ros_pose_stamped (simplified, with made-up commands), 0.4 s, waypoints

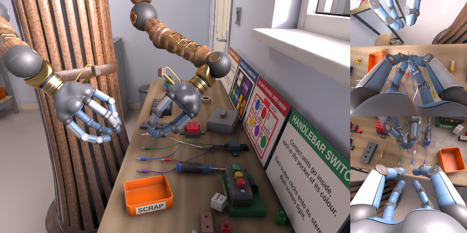R 426 -49 930, 30 60 -74, 40 -78 -47, 36, tips 0 -28 179, 28 0 179, 0 28 179, -28 0 179. L 479 70 911, -14 -76 -64, -97 -4 25, 5, tips 0 12 179, 13 0 179, 0 -13 179, -12 0 179. Base. Camera 1069 -254 1275, -75 51 -43, 57 82 -1
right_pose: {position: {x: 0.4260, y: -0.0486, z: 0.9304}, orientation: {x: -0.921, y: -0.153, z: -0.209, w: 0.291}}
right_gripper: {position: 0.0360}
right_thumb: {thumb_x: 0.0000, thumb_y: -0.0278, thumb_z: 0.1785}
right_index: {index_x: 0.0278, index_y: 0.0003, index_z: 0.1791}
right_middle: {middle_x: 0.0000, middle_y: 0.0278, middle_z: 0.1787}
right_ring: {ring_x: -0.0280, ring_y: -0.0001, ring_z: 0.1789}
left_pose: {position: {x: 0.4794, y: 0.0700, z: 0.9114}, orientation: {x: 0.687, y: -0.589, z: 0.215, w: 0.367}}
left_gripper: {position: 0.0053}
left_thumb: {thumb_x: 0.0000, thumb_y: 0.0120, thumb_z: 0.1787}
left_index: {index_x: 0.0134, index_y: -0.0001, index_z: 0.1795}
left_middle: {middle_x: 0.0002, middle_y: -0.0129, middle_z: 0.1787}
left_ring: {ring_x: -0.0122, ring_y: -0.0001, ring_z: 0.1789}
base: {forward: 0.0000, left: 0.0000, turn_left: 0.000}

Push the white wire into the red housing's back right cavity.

right_pose: {position: {x: 0.4256, y: -0.0489, z: 0.9305}, orientation: {x: -0.921, y: -0.153, z: -0.209, w: 0.291}}
right_gripper: {position: 0.0362}
right_thumb: {thumb_x: 0.0000, thumb_y: -0.0285, thumb_z: 0.1786}
right_index: {index_x: 0.0282, index_y: 0.0005, index_z: 0.1783}
right_middle: {middle_x: -0.0004, middle_y: 0.0282, middle_z: 0.1788}
right_ring: {ring_x: -0.0287, ring_y: 0.0007, ring_z: 0.1790}
left_pose: {position: {x: 0.4705, y: 0.1003, z: 0.9268}, orientation: {x: 0.743, y: -0.604, z: 0.166, w: 0.235}}
left_gripper: {position: 0.0000}
left_thumb: {thumb_x: 0.0000, thumb_y: 0.0096, thumb_z: 0.1773}
left_index: {index_x: 0.0123, index_y: -0.0002, index_z: 0.1783}
left_middle: {middle_x: -0.0025, middle_y: -0.0097, middle_z: 0.1769}
left_ring: {ring_x: -0.0074, ring_y: -0.0008, ring_z: 0.1762}
